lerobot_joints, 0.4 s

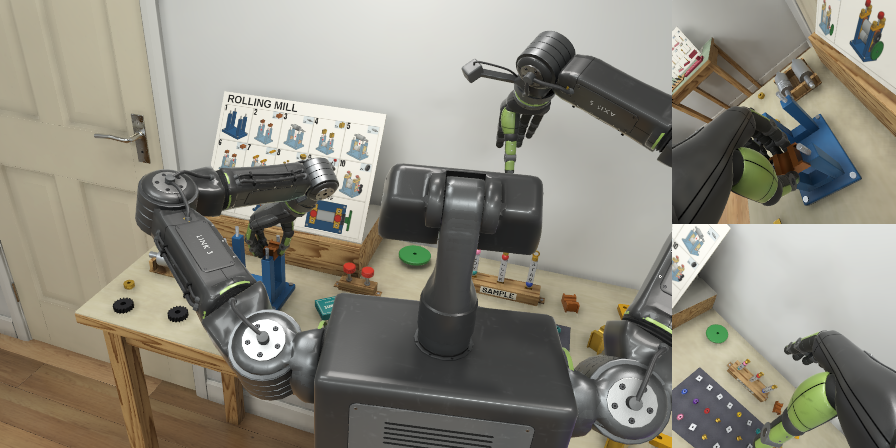R joints 140 29 -100 86 -78 88 -124, 480 -107 400, 0 0 -100, 100 0 0, 96, tips 15 -12 123, 21 106 124, 4 106 125, -13 107 122, -28 104 102. L joints 116 47 -114 101 75 -105 126, 497 334 139, 2 2 -100, -19 -98 -3, 22, tips 14 -30 124, 21 -66 125, 4 -67 125, -13 -63 122, -27 -64 110. Torso joints 367. Base. Camera -523 53 821, 85 12 -51, 15 -99 2
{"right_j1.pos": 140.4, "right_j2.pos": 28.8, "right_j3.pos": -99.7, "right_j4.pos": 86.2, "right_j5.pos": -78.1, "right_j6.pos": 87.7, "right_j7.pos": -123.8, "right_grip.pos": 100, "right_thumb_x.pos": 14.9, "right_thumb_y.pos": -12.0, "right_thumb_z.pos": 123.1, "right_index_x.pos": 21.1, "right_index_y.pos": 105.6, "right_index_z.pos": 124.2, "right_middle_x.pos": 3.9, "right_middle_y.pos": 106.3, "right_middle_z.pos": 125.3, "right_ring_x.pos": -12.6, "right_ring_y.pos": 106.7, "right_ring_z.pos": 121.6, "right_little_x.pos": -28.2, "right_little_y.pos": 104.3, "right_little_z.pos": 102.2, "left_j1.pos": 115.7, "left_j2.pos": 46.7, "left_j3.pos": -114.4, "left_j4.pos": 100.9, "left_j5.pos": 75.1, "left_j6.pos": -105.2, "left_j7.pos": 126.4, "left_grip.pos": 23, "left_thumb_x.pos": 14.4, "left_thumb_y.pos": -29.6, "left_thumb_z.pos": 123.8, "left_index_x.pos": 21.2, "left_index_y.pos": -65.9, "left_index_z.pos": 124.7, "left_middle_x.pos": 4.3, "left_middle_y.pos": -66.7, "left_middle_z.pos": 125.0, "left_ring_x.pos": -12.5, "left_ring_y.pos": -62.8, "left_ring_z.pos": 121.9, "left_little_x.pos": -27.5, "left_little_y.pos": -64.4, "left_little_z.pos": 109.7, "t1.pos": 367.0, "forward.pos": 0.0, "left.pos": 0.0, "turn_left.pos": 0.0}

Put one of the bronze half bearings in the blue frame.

{"right_j1.pos": 140.4, "right_j2.pos": 28.8, "right_j3.pos": -99.7, "right_j4.pos": 86.2, "right_j5.pos": -78.1, "right_j6.pos": 87.7, "right_j7.pos": -123.8, "right_grip.pos": 100, "right_thumb_x.pos": 14.9, "right_thumb_y.pos": -12.0, "right_thumb_z.pos": 123.1, "right_index_x.pos": 21.1, "right_index_y.pos": 105.6, "right_index_z.pos": 124.3, "right_middle_x.pos": 3.9, "right_middle_y.pos": 106.3, "right_middle_z.pos": 125.3, "right_ring_x.pos": -12.6, "right_ring_y.pos": 106.7, "right_ring_z.pos": 121.6, "right_little_x.pos": -28.2, "right_little_y.pos": 104.3, "right_little_z.pos": 102.2, "left_j1.pos": 114.8, "left_j2.pos": 47.5, "left_j3.pos": -114.3, "left_j4.pos": 101.7, "left_j5.pos": 74.3, "left_j6.pos": -104.0, "left_j7.pos": 127.5, "left_grip.pos": 7, "left_thumb_x.pos": 17.0, "left_thumb_y.pos": -48.7, "left_thumb_z.pos": 117.8, "left_index_x.pos": 20.7, "left_index_y.pos": -54.8, "left_index_z.pos": 121.2, "left_middle_x.pos": 4.7, "left_middle_y.pos": -59.5, "left_middle_z.pos": 122.1, "left_ring_x.pos": -12.5, "left_ring_y.pos": -62.8, "left_ring_z.pos": 121.9, "left_little_x.pos": -27.4, "left_little_y.pos": -64.4, "left_little_z.pos": 109.7, "t1.pos": 367.0, "forward.pos": 0.0, "left.pos": 0.0, "turn_left.pos": 0.0}
